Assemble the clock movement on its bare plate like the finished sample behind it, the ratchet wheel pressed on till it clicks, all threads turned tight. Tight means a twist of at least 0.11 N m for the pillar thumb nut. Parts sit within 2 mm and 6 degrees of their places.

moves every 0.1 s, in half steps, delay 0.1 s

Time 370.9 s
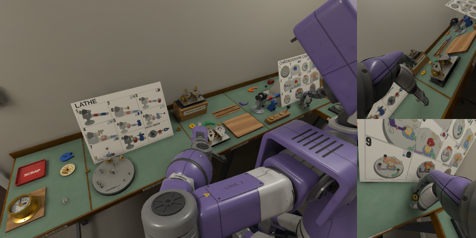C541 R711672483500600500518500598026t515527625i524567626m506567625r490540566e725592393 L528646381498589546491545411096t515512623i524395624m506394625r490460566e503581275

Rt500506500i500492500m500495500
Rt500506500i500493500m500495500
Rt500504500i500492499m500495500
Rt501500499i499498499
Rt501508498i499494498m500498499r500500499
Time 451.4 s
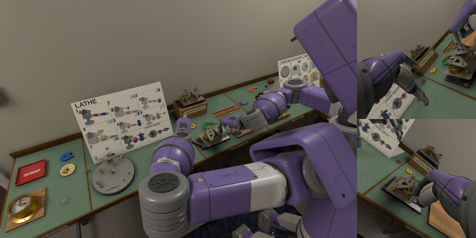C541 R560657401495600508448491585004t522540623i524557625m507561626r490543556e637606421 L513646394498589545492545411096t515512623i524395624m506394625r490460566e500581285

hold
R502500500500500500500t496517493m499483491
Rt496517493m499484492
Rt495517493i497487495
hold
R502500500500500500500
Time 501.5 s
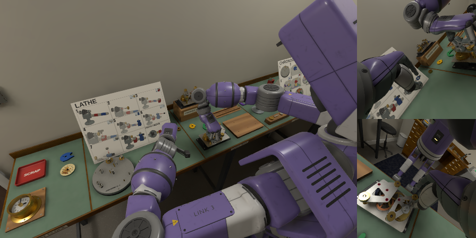C541 R545657395501600500555499417022t515529625i524565625m506565626r490540566e597599398 L497645385498589545493544411011t515472624i516434625m507456574r490460566e489595270

Ri500495500
Rt500505500i500495500m500494500
Rt500500499i500497500m500499500
Rt500506498i499497499m500497498
Rt501513495i498495497m500494496r500500497
Rt502519494i498493497m500491496
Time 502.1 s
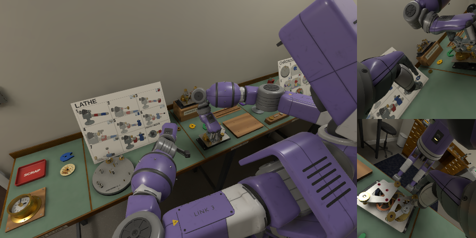C541 R545657395501600500555499417011t515534624i524560626m506560626r490540566e597599398 L497645385498589545493544411011t515472624i516434625m507456574r490460566e489595270

R500500500500516500500t502517494r500500497e513494511
R500500500500560502500i499492498r500500497
R502500500500598502500
R502500502500612500500r500500497e608512562
R502500500500612500500
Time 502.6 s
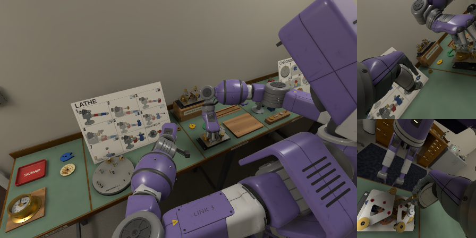C541 R545657395500600500509500400009t515535624i524559625m506559625r490540561e607600405 L497645385498589545492544411011t515472624i516434625m507456574r490460566e489595270

R502500500500616500500m499492496r500501497
R502500500498610502500e601490533
R502500500498600502500
R500498498500592502500r500501498e560454519
R500500498500582502500
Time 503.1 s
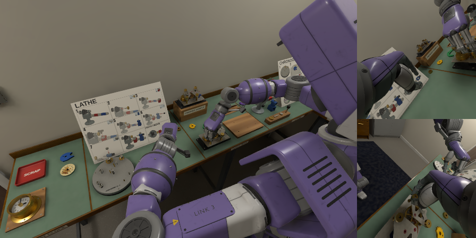C541 R546657395501600500421501439009t515535624i524559625m505558625r490541558e634598416 L497645385498589545492544411011t515472624i516434625m507456574r490460566e489595270

R500498498500572500500e519448506
R500498498498568500500
R500500498498568500500
R500500498500576500500
R498500498500582500500e484524497
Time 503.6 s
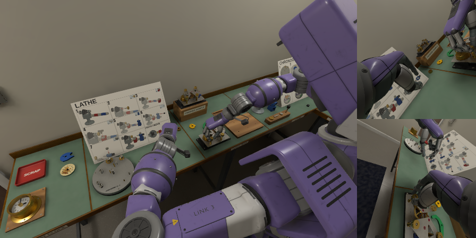C541 R546657395501600500400501501008t514536624i524559625m505558625r490542556e639588418 L497646385498589545492544411011t515472624i516435625m507456574r490460566e489595270

R498500498500588500500
R498500498500604500500e440532485
R496498498502614500500
R496498498502616498500e405532469
R498498498502588498500
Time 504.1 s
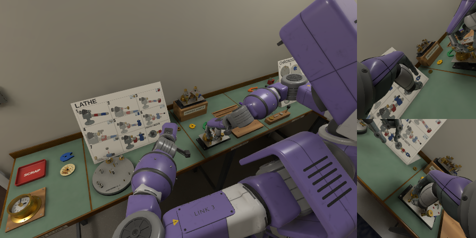C541 R546657394500600499439500579009t514535624i524559625m505558625r490542556e628596415 L497645385498589545492544411011t515472624i516434625m507456574r490460566e489595270

R498498500502546498500
hold
R500498500
hold
Rt502508498i499496499m500497499
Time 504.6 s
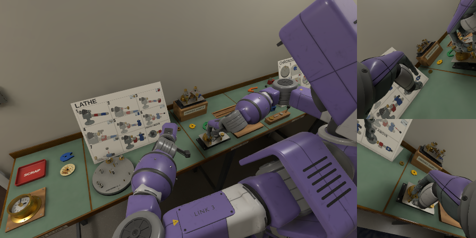C541 R546657394500600500466500594009t514535624i524559625m505558625r490542556e618600411 L497645385498589545492544411011t515472624i516434625m507456574r490460566e489595270

R500500500500496500500t499500500i500499500m500499500
R500500500500470500500t500499500i500501500m500501500
R500500500500428498500t500499500i500502500m500502500e557474525
R500500500498398498500t500498500i500502500m500502500
R502500502498388500500t500498500i500503500m500502500e587466526
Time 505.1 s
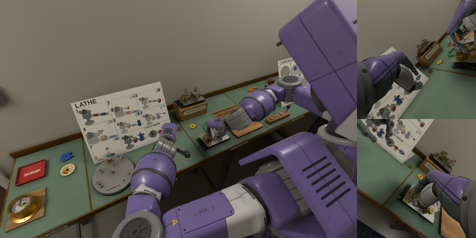C541 R545657394501600500435500576013t514533624i524560626m505561625r490542556e623597413 L497645385498589545493544411011t515472624i516434625m507456574r490460566e489595270

R502500502498392502500t500497499i500503499m500503499
R502500502500404500500i500503500e543458510
R502502502498416500500t501498500r500499504e516448505
R500500504498426500500m501501501r500499505
R501498506498434500500r500500506
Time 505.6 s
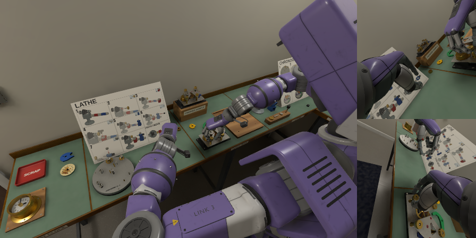C541 R546657394501600500400501497020t514529624i524564626m505564625r490542558e638586418 L497646385498589545493544411011t515472624i516434625m507456574r490460566e489595270

R498498504500436500500r500499506e498518500
R496500502500432500500e496564498
R500502500500422500500r500499503e483588492
R500500500498412500500
R500500500498404500500r500500501
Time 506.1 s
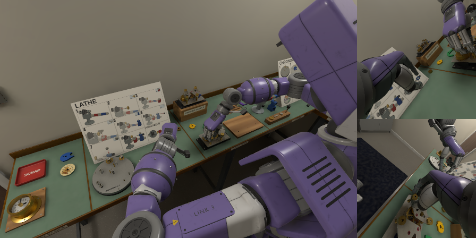C541 R546657395501600500423501436021t514529624i524565626m506564626r490540565e635595417 L497645385498589545493544411011t515472624i516434625m507456574r490460566e489595270

R498500500500394500500
R498502500500386502500
R498500500500386500500e385490450
R498500498502388500500
R498500500504388500500
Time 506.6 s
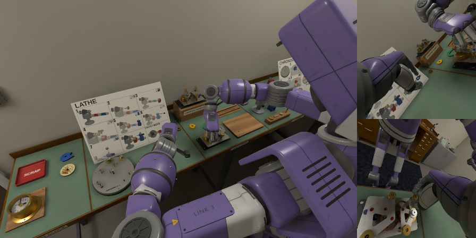C541 R545657395500600498512498401021t514529624i524565626m506564626r490540566e612600408 L497645385498590544493544411011t515472624i516434625m507456574r490460566e489595270

R500500500504420500500
R500498502504464498500
R500500504
hold
Ri500498500m500498500
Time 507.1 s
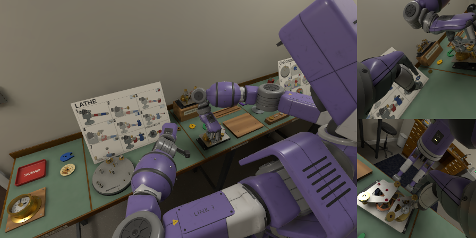C541 R545656395500600499556499417021t514529624i524565626m506564626r490540566e597598398 L497645385498589545492544411011t515472624i516434625m507456574r490460566e489595270

Rt501504501i500494500m500494500
hold
Rt501505500i500494499m500494499
Rt500506499i499498499m500499499
Rt500503499i499498499m500498499
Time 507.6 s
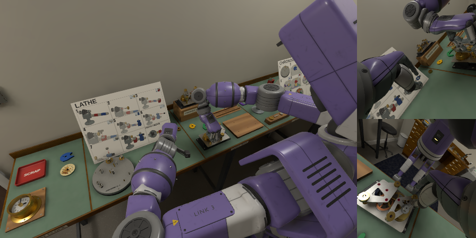C541 R545656395501600500556500417012t515533625i524560626m506560626r490540566e597598398 L497645385498589545493544411011t515472624i516434625m507456574r490460566e489595270

Rt501509497i499495498m500495498r500500499
Rt502515495i498491497m500492496r500500497
R500500500500502500500t502517494i498489497m499490496
R500500500500534500500i498490497r500500497e526498522
R500500502500578502500r500500497
R502500502500606502500m500493497
R502500502500614500500r500500497e612512560
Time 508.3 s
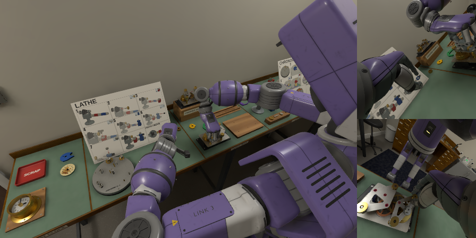C541 R545657395500600500532500405008t515535624i524559626m506557625r490540562e603599403 L497646385498589545493544411011t515472624i516434625m507456574r490460566e489595270

R502500502498616500500
R502500502498614502500r500501497e612496542
R502500502500606502500
R502500500500596502500e572466521
R502500500498590502500r500501498
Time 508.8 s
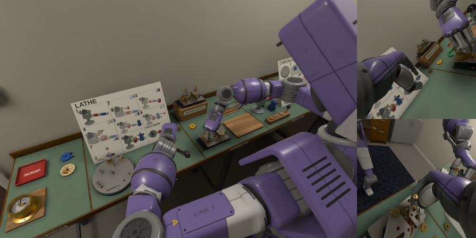C541 R545657395501600501435501424008t514535624i524559626m506558625r490541558e631599415 L497645385498589545492544411011t515472624i516434625m507456574r490460566e489595270

R502500500498580502500e533450509
R500500500500570500500e511446505
R502500498500568500500
R502502498500570500500
R500502498500578500500
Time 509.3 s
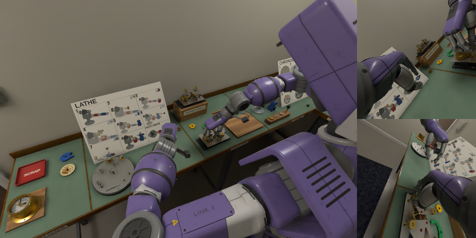C541 R546657395501600500401501486008t514535624i524559626m506558625r490542556e638587418 L497646385498589545493544411011t515472624i516435625m507456574r490460566e489595270

R500500498500582500500
R500500498500594500500e457532490
R498502498500606500500
R498500498500614500500e413532474
R498500498502610500500
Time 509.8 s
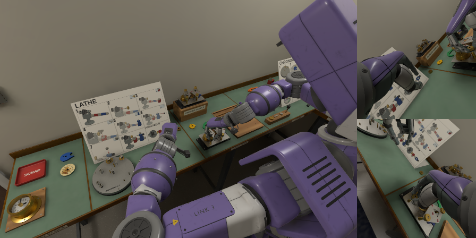C541 R546657395500600499423501563008t514535624i524558625m506558625r490542556e631595416 L497645385498589545492544411011t515472624i516434625m507456574r490460566e489595270

R498500498502572498500t505516495i498490497r500501500
R498500500502530498500
hold
hold
R500500498500498498500t504514496i498493498m500495498
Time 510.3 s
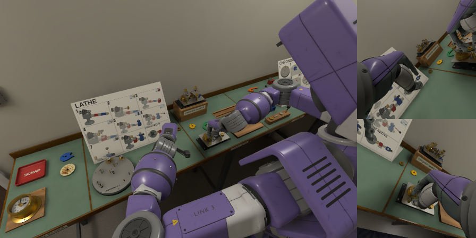C541 R546657395500600500466500594008t514534624i525557626m506557625r490543556e618599411 L497645385498589545492544411011t515472624i516434625m507456574r490460566e489595270

R500500498498488498500t501505499i499497499m500498499
R500500500498450498500t500499500i500500499m500501500e540480518
R500502500498410498500t500498500i500501500
R500502500500390500500t500498500i500502500m500502500e585468528
R502500500500388500500t500498500i500502500m500502500
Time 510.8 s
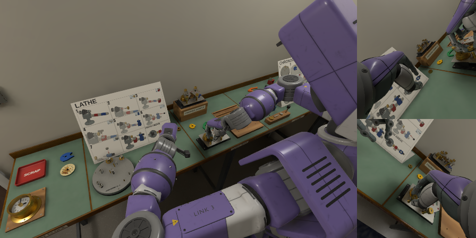C541 R546657395501600500435501576012t514532625i525559625m506559625r490543556e626596414 L497645385498589545492544411011t515472624i516434625m507456574r490460566e489595270

R502500500498400500500t500496500i500505500m500506500r500499501
R502500500498410500500t501497500i499506500m500506500r500498505e527450506
R500500500498420500500t501499500m500506500r500497506
R498500504498430500500i499502500r500498506
R498500504498434500500m501500500r500499505
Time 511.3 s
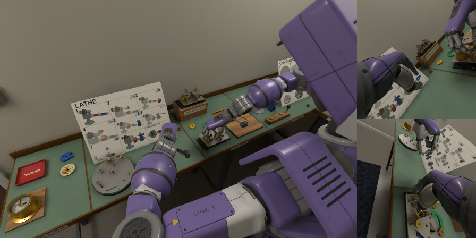C541 R546657394501600501400501497022t514528625i524565626m506565625r490541560e637585418 L497645385498589545492544411011t515472624i516434625m507456574r490460566e489595270

R498498502498436500500i500499500m500499500r500500504e498540500
R498498500500430500500e489584495
R500500500500418500500m500499500
R500502500500408500500
R498502500500396500500
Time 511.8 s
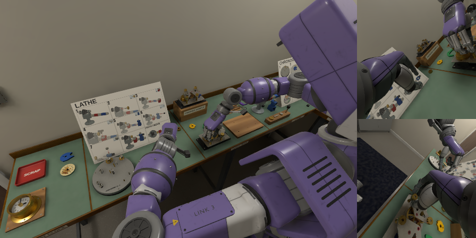C541 R546657395501600500423501437021t514529625i524565626m506565625r490540566e634596416 L497645385498589545492544411011t515472624i516434625m507456574r490460566e489595270

R498500500500388500500
R498500500500386500500
R498500500500388500500
R498500500502386500500e388482436
R498500500502398500500
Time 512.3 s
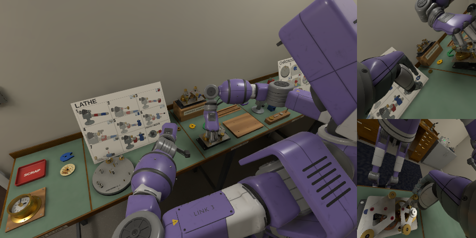C541 R545657395499600499512499401021t515529625i524565626m506565625r490540566e609600406 L497645385498590545493544411011t515472624i516434625m507456574r490460566e489595270

R498500500504440498500
hold
hold
R500500502502500500500
Rt500504500i500495500m500496500
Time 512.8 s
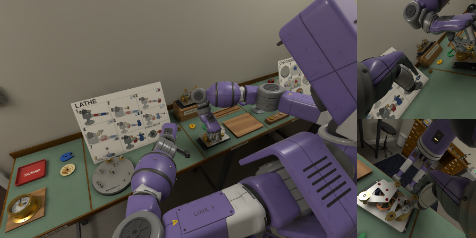C541 R545657395500600499556499417021t515529625i524565626m506565625r490540566e597598398 L497645385498589545492544411011t515472624i516434625m507456574r490460566e489595270

Rt500505500i500494500m500495500
Rt500505500i500493500
Rt500505500m500495500
Rt500501500m500499500
Rt501507498i499495498m500497499r500500499
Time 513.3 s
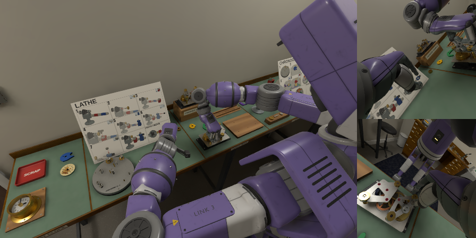C541 R545657395500600500556500417012t515533625i524560626m507560626r490540566e597598398 L497645385498589545493544411011t515472624i516434625m507456574r490460566e489595270

Rt502513495i498492497m499494497r500500497
Rt502517494i498490496m499492496
R500500502500514500500r500500497
R502500502500556500500t502516494i498489496m500492496r500500497e546504538
R502500502500594502500t502514496i498490497m500493498
R502500502500610500500t503516495i497489497m500493498r500500497
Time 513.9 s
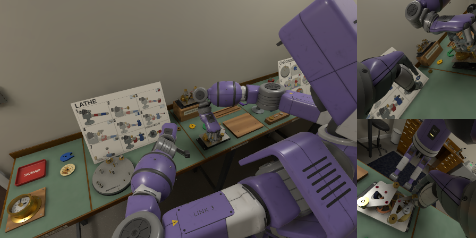C541 R545657395501600500540500408008t514536624i525559626m506559624r490540562e601598401 L497646385498589545493544411011t515472624i516434625m507456574r490460566e489595270

R502500502500616500500i497489496r500501497e616508556
R502500500500614500500m500493497
R502500500500612502500r500501498e608490536
R502500500498604502500
R502500500498594502500r500501498e566454520
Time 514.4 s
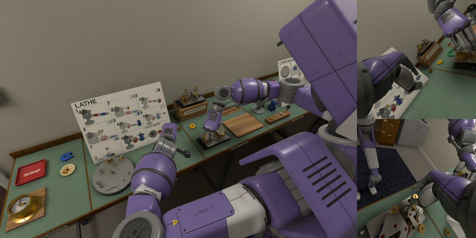C541 R546657395501600501442502418008t514535624i525559626m506559625r490541558e629599415 L497645385498589545492544411011t515472624i516434625m507456574r490460566e489595270

R502500500500582502500
R502500500500576502500e529460507
R502500500500572500500e518496502
R500500498500572500500
R500502498500578500500
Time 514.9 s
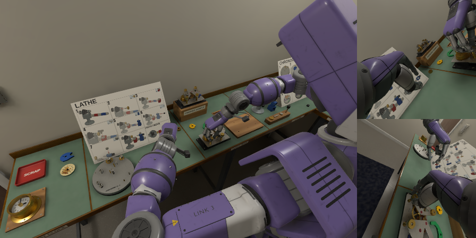C541 R546657395501600500402501482008t514536624i525559626m506559625r490542556e639591418 L497645385498589545493544411011t515472624i516434625m507456574r490460566e489595270

R500500500500586500500t505516494r500501500
R500500500500596500500
R498500500500606500500e438534484
R498500500500612500500
R498500500502614500500e407532466
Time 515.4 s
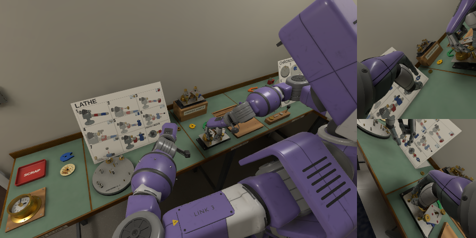C541 R546657395500600499420501560008t515535624i525559626m506558625r490543556e632599416 L497645385498589545492544411011t515472624i516434625m507456574r490460566e489595270

R498500498502580500500
R498500500502536498500
hold
hold
R500500500500498500500t503516495i498490497m500496498
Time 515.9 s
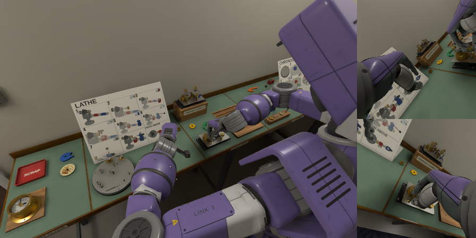C541 R546657395500600500466500594009t515534624i524558626m506558625r490543556e619604410 L497645385498589545492544411011t515472624i516434625m507456574r490460566e489595270

R500500500500488500500t501507498i499496499m500498499
R500500500500448500500t500499500i500501500m500501500
R500500500500410498500t500499500e573470529
R500500500500392498500t500499500i500502500m500502500
R500500500498390500500t500498500i500502500m500502500e576464523
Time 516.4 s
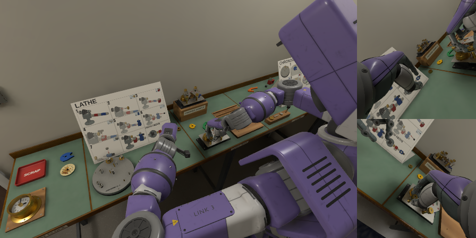C541 R546657395501600500435500576012t515533625i525560626m506559625r490543556e627601414 L497645385498589545492544411011t515472624i516434625m507456574r490460566e489595270

R502502500498396500500t500496500i500504500m500504500
R502500500498408500500i499504500m500505500r500498504e535452511
R500500502498418500500r500499505
R498500504498426500500r500499505
R498500504498430500500r500499506
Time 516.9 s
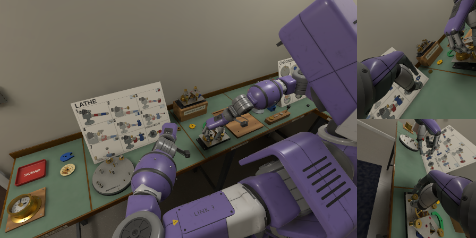C541 R546657395501600501400501495021t515529625i524564626m506565625r490542559e639590418 L497645385498589545492544411011t515472624i516434625m507456574r490460566e489595270

R498498502498428500500e490534497
R498500500498420500500r500499504e479572490
R500500498498412500500e460576482
R500500500500404500500
R500502500500392502500
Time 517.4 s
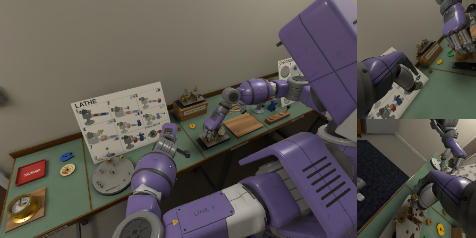C541 R546657395501600500427500432022t515528625i524565626m506565625r490540566e634600416 L497645385498589545493544411011t515472624i516434625m507456574r490460566e489595270

R498502500500390500500
R498500500502388500500e386480456
R498500500502386500500
R498500500502386500500e394474435
R498500500502414498500
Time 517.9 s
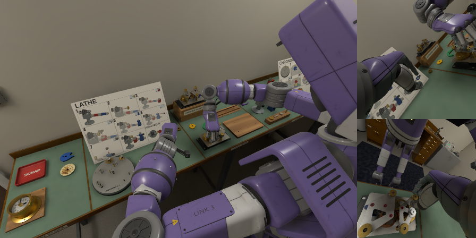C541 R545657395499600499520499402022t515529625i524565626m506565625r490540566e607600405 L497646385498590545493544411011t515472624i516434625m507456574r490460566e489595270

R498500502504462498500t499500500
hold
R502500502
hold
Rt500501500i500498500
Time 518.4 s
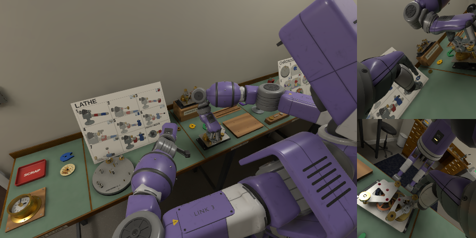C541 R545657395500600499556499417022t515529625i524565626m506565625r490540566e597598398 L497645385498589545492544411011t515472624i516434625m507456574r490460566e489595270

Rt500506500i500493500m500496501
hold
Rt500505500i500493499m500495500
Rt500501499i500497499m500494499
Rm500494499
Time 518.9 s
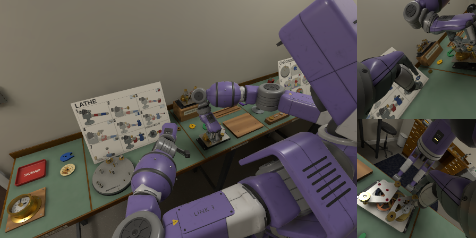C541 R545657395500600500556499417013t515533625i524559626m506562626r490540566e597598398 L497645385498589545493544411011t515472624i516434625m507456574r490460566e489595270

Rt500505499i499496499m500498499
Rt501512497i499493498m500497498r500500498
Rt502517495i498490497m500494497r500500497
R500500502500528500500t502513496i498492497m500495497
R500500500500574500500r500500497
R502500502500606502500r500500497e596512565
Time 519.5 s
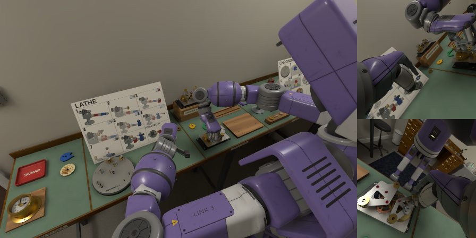C541 R545657395501600500542500409009t514535624i524558626m506560625r490540563e599598399 L497645385498589545493544411011t515472624i516434625m507456574r490460566e489595270

R502500502500612502500t502514496i498491497m500494498
R502500500500614500500t503515495i498490496m500493497r500500497
R500500500500616500500t503516494i498489496m500491496e612502540
R500500500498608502500r500501497
R500498500498598502500e576474523
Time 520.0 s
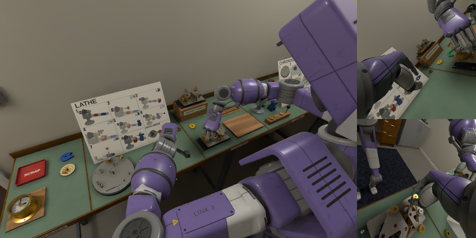C541 R546657395501600501443501418009t514535624i525558626m507560625r490540559e626601414 L497645385498589545492544411011t515472624i516434625m507456574r490460566e489595270

R500500500500590502500r500501498
R500498500500582502500
R500498500500578502500e524480504
R500500500500578500500t504516495i497491497r499501499
R500500500500582500500
